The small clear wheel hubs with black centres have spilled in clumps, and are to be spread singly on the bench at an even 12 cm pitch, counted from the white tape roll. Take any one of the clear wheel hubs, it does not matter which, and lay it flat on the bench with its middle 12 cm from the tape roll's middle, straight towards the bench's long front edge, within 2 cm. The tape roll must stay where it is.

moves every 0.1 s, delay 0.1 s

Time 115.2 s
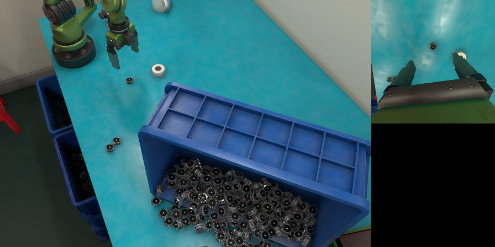C555 R444704465500600500556500583094e390604500

hold
hold
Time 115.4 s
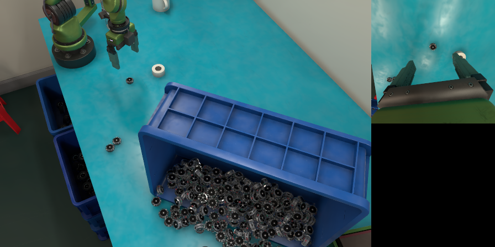C555 R444704465500600500556500583094e390604500

hold
hold
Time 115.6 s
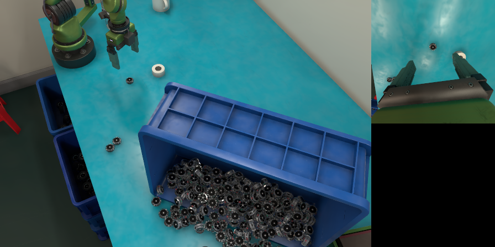C555 R444704465500600500556500583094e390604500

hold
hold
